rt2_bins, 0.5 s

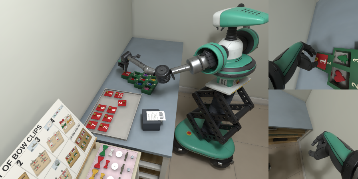R 364 -385 304, 0 0 -100, 100 -1 0, 10, tips 15 29 124, 15 65 126, 6 44 74, -10 40 66, -22 39 59. L 628 475 72, 3 1 -100, -94 35 -3, 24, tips 15 -28 125, 23 -66 125, 6 -67 125, -10 -40 66, -22 -39 60. Base. Camera -447 1177 928, 61 -46 -64, -60 -80 0

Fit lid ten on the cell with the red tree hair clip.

0 128 128 128 128 128 128 226 128 128 128 128 128 128 128 128 128 128 128 128 128 128 128 128 128 129 128 128 128 191 128 128 128 128 128 128 128 128 128 128 128 128 128 128 128 128 128 128
